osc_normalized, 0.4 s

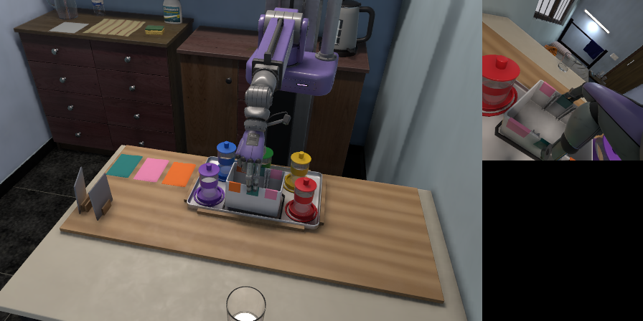R 653 65 954, 5 4 -100, 100 8 6, 93, tips 16 -7 122, 24 105 118, 6 104 123, -7 29 64, -17 31 57. Base. Camera 1499 256 1662, -77 -22 -60, -29 96 2

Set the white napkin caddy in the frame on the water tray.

[0.039, 0.003, -0.023, -0.003, 0.071, 0.000, -0.74, 0.000, 0.000, 0.000, 0.000, 0.000, 0.000, 0.000, 0.000, 0.000, 0.000, 0.000, 0.000, 0.000, 0.000, 0.000, 0.000, 0.000, 0.000]
